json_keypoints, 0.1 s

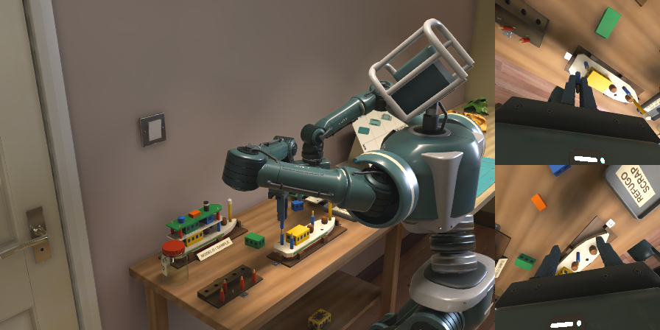R 418 -38 116, 0 1 -100, -59 -81 -1, 67. L 360 182 146, 1 1 -100, 33 -94 -1, 9. Base. Camera -479 1213 817, 64 -68 -36, -73 -68 -2
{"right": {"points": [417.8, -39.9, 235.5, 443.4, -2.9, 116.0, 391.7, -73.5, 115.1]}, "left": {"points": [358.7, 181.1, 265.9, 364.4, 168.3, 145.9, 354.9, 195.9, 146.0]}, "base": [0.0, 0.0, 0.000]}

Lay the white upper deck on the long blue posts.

{"right": {"points": [433.2, -75.9, 230.4, 464.5, -44.6, 110.7, 402.4, -106.1, 110.2]}, "left": {"points": [354.4, 141.1, 271.0, 357.1, 131.5, 151.0, 352.0, 150.9, 151.0]}, "base": [-0.1, 0.0, 0.000]}
